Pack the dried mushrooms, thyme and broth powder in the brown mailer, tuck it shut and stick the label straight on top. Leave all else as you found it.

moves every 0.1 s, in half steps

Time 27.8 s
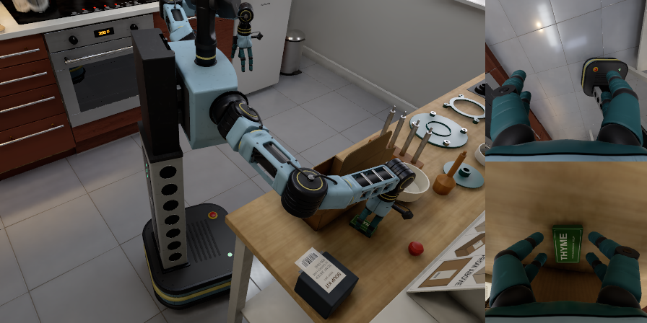C542 R616718429497600504435502424064t519460631i519540631m481540631r481460631e547653396 L511692632500600500539500408112t519566631i519434631m481434631r481566631e435633623

R498536499
hold
hold
R498500501t500506500i500494500m500494500r500506500
Rt500512500i500488500m500488500r500512500
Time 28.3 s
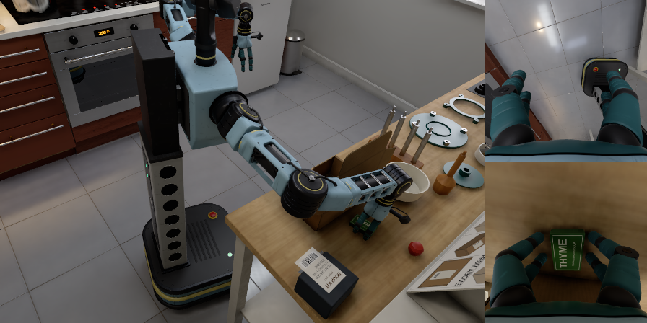C542 R616721429498600505435502424058t519463631i519537631m481538631r481463631e547654397 L511692632500600500539500408112t519566631i519434631m481434631r481566631e435633623

Rt500512500i500488500m500488500r500512500
Rt500512500i500488500m500488500r500512500
Rt500502499i500497499m500497499r500503499
Rt500506498i500489497m500489497r500510497
Rt500511497i500481495m500481495r500517495
Rt500512497i500480494m500480495r500519495
hold
Ri500481495
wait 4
R498498501
hold
hold
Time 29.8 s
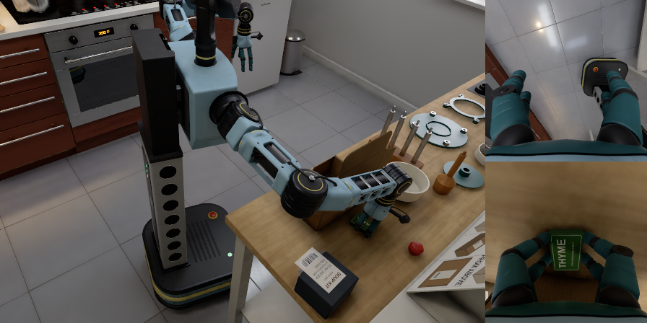C542 R616721429498600505435502424042t519471630i519530631m481530631r481471631e547654397 L511692632500600500539500408112t519566631i519434631m481434631r481566631e435633623

R496460495502504501500
R495420485505510503500
R491380469509520503500
R482364453512532505500
R469358438512542507500
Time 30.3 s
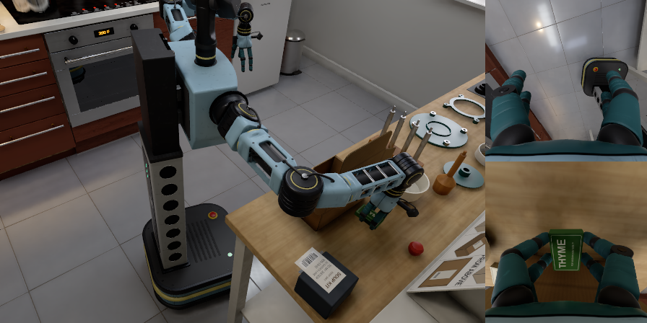C542 R614703424497599510426504433042t519471630i519530631m481530631r481471631e544650394 L511692632500600500539500408112t519566631i519434631m481434631r481566631e435633623

R456362430513550509500
R441368428509556508500
R426374428507560508500
R408382436502562508500e417474469
R393390444500564508500e406476472
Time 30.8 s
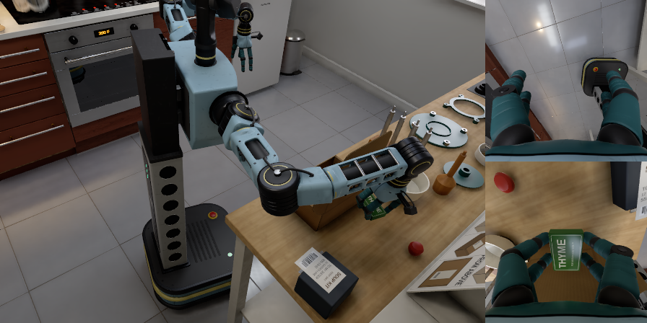C542 R601677411498599516406504467042t519471630i519530631m481530631r481471631e531642388 L511692632500600500539500408112t519566631i519434631m481434631r481566631e435633623

R379402459498566509500e391466477
R367412473498568509500e375442488
R358422495497570509500e355414504
R355434517495572510500e348406523
R355450546491572513500
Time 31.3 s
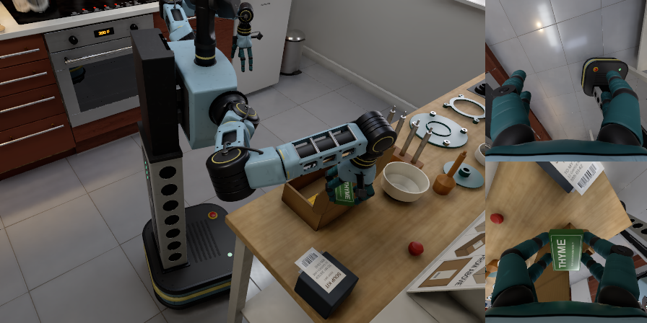C542 R574661408502599513401500515042t519471630i519530631m481530631r481471631e504630386 L511692632500600500539500408112t519566631i519434631m481434631r481566631e436633623

R363470571493572517500e385452535
R383494598492572521500e423466529
R410520617490570524500e469478516
R451546630489566524500e529478500
R487568631488558522500e584472494
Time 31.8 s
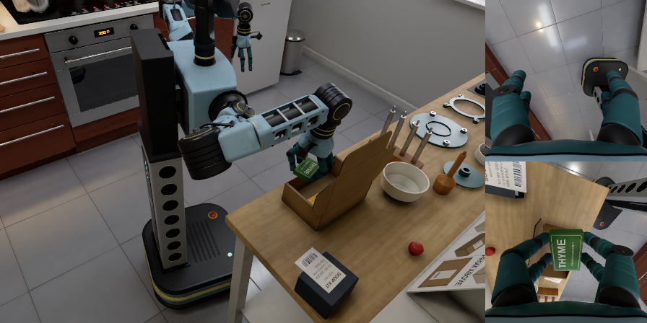C542 R554662429494600505421492560042t519471630i519530631m481530631r481471631e490622391 L511692632500600500539500408112t519566631i519434631m481434631r481566631e436633623

R526586622491548517500
R551598606490536509500
R568606586493526498500
R575608567494518487500
R571604548498510480500
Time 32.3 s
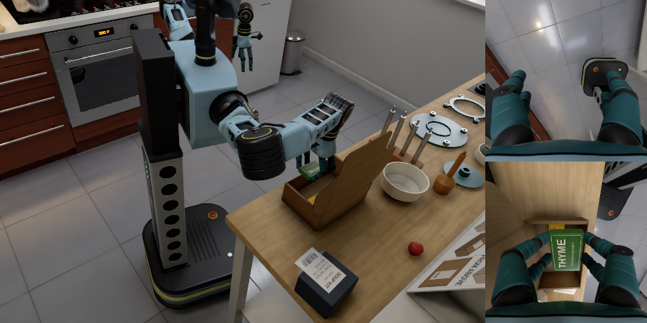C542 R566683447491600499436495577042t519471630i519530631m481530631r481471631e518619390 L511692632500600500539500408112t519566631i519434631m481434631r481566631e436633623

R562594532501506475500
R541564517502502479500
R521534508
hold
hold
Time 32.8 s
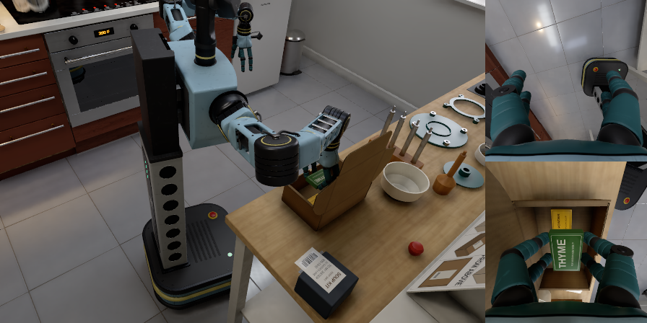C542 R573693451502600500437501578042t519471630i519530631m481530631r481471631e527623391 L511692632500600500539500408112t519566631i519434631m481434631r481566631e435633623

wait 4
R499500498
hold
hold
R500524487
R502548479499500498500
R502576479
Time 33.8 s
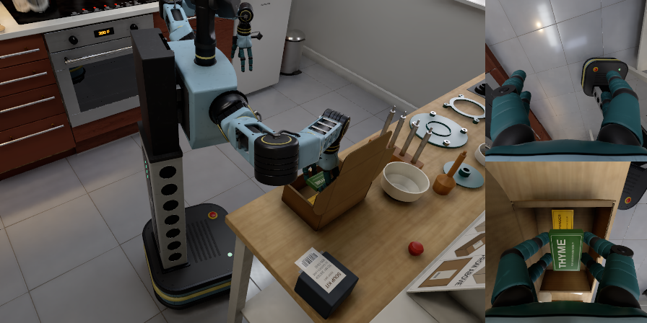C542 R573696449502600500437501578042t519471630i519530631m481530631r481471631e526623391 L511692632500600500539500408112t519566631i519434631m481434631r481566631e436633623

R502588487
R500586494
R498574499
R498558499
R496544499t500509499i500486497m500486497r500514497
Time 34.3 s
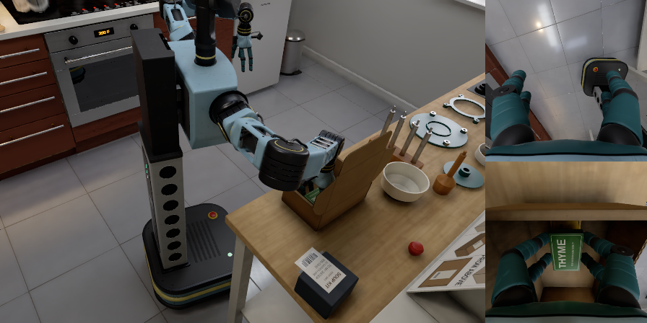C542 R574712448502600500437502578042t519471630i519530631m481530631r481471631e531627391 L511692632500600500539500408112t519566631i519434631m481434631r481566631e436633623

R498528499t500503499i500495499m500495499r500505499
Rt500499500i500501500m500501500r500499500
Rt500497500i500503500m500503500r500497500
Rt500495500i500505500m500505500r500495500
Rt500494500i500506500m500506500r500494500
